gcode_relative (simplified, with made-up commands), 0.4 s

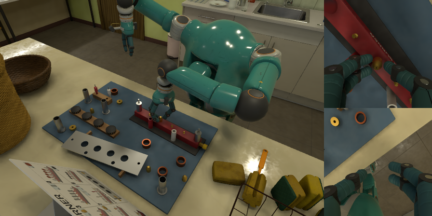R 323 -312 212, 0 0 -100, -32 -95 0, 34, tips 0 -27 146, 12 25 147, -12 25 147. L 415 38 71, 6 -4 -100, -88 47 -7, 18, tips 0 18 145, 12 -17 146, -12 -17 147. Base. Camera 833 493 683, -50 -54 -67, -75 66 2

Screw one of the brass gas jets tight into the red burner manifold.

T1 G91 G1 X0.0 Y0.0 Z0.0 A0.0 B0.0 C0.0 S34.8
T2 G91 G1 X-0.3 Y-0.9 Z4.2 A-1.8 B2.6 C40.3 S19.3
T2 M100 (thumb) 0.0 1.1 -0.4
T2 M100 (index) 0.0 -1.2 -0.1
T2 M100 (middle) 0.0 -1.0 -0.2
